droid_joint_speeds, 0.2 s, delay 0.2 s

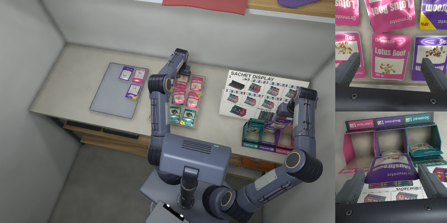R joints -3 35 10 66 -26 86 -6, 547 -203 245, -3 -1 -100, -37 93 0, 79. L joints 19 45 -2 61 -19 68 5, 570 426 92, 0 0 -100, -32 95 0, 92. Torso joints 534. Base. Camera -139 -43 1305, 34 30 -89, 57 -82 -5

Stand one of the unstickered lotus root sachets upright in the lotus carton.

[0.07, 0.08, -0.04, 0.24, -0.02, -0.33, 0.05, 0.30, 0.07, 0.48, 0.00, -0.55, 0.02, 0.04, -0.08, 0.24, 0.000, 0.000, 0.000, 0.00]
